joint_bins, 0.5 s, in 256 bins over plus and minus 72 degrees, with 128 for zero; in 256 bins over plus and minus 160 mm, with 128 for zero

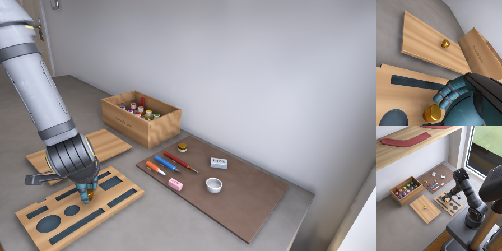R joints -4 40 -30 130 -86 -52 27, 381 -42 33, -1 0 -100, 66 75 -1, 36, tips 12 15 105, 18 63 105, 3 64 105. Torso joints 573. Base. Camera 184 -491 472, 70 55 -46, 65 -76 9

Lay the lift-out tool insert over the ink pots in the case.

128 129 128 128 129 128 128 83 128 133 128 128 125 128 128 124 128 128 128 128 128
